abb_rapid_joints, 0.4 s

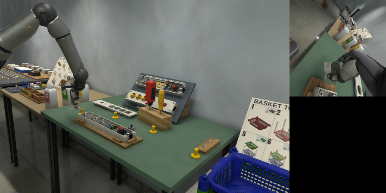R joints 142 28 -12 114 -139 37 43, 406 -203 84, 1 2 -100, 27 96 2, 25, tips 13 13 105, 12 62 105, 6 37 53, -9 34 49. Torso joints 763. Base. Camera -147 -1194 433, 72 64 -26, 67 -74 5
MoveAbsJ [142.3,28.5,-11.6,113.9,-139.1,37.1,43.1], vmax, fine, tool0;
g_MoveTo 24.7;
Set_thumb [12.7,12.6,104.6];
Set_index [12.3,62.5,105.0];
Set_middle [5.6,37.4,53.4];
Set_ring [-8.6,34.5,48.5];
Set_torso [762.5];
Set_base [0.0,0.0,0.0];

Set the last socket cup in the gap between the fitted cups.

MoveAbsJ [145.3,37.0,-23.1,104.9,-134.8,40.9,47.9], vmax, fine, tool0;
g_MoveTo 9.7;
Set_thumb [13.6,26.4,102.6];
Set_index [13.9,48.9,102.4];
Set_middle [5.6,37.6,52.9];
Set_ring [-8.5,34.7,48.2];
Set_base [0.0,-0.1,0.0];
